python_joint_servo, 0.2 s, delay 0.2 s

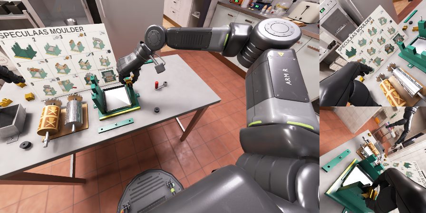R joints 120 40 -109 98 121 -43 -47, 538 -75 936, 28 5 -96, 3 100 6, 10, tips 16 29 124, 16 64 125, 7 45 63, -10 43 56, -22 42 51. L joints 121 64 -90 110 84 -76 37, 511 270 1015, 0 0 -100, -98 19 0, 96, tips 15 12 123, 21 -106 124, 4 -106 125, -13 -107 122, -28 -104 102. Torso joints 191. Base. Camera 141 -32 1265, 53 -29 -80, -40 -91 6
right.servo_j([2.088, 0.706, -1.896, 1.702, 2.114, -0.745, -0.827])
right.gripper.move(0.010)
right.move_thumb(0.016, 0.029, 0.124)
right.move_index(0.016, 0.064, 0.125)
right.move_middle(0.007, 0.045, 0.063)
right.move_ring(-0.010, 0.043, 0.056)
right.move_little(-0.022, 0.042, 0.051)
left.servo_j([2.109, 1.113, -1.564, 1.921, 1.468, -1.325, 0.654])
left.gripper.move(0.096)
left.move_thumb(0.015, 0.012, 0.123)
left.move_index(0.021, -0.106, 0.124)
left.move_middle(0.004, -0.106, 0.125)
left.move_ring(-0.013, -0.107, 0.122)
left.move_little(-0.028, -0.104, 0.102)
torso.move(0.191)
base.move(0.000, 0.000, 0.000)

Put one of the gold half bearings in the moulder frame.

right.servo_j([2.116, 0.685, -1.944, 1.740, 2.021, -0.712, -0.762])
right.gripper.move(0.000)
right.move_thumb(0.016, 0.043, 0.120)
right.move_index(0.017, 0.051, 0.121)
right.move_little(-0.021, 0.041, 0.052)
